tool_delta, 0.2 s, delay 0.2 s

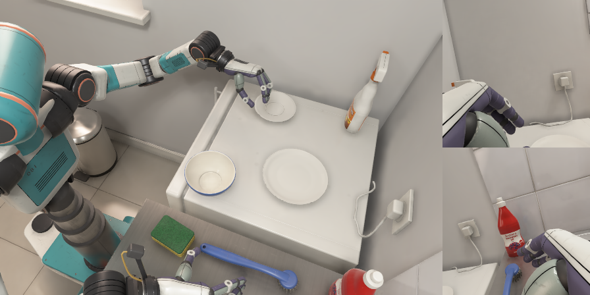R -1 672 181, 53 54 66, 82 -11 -57, 93, tips 15 -10 122, 21 103 119, 4 105 123, -13 105 119, -28 101 98. L 112 666 645, 35 72 -60, -88 47 5, 26, tips 15 -27 122, 21 -68 123, 4 -68 123, -12 -69 120, -27 -71 108. Camera 1715, 1 81 58, 100 -1 0

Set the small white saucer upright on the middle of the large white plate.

R500500500 L402525505516478516499t500499500i500500500m500500500r500500500l500499500
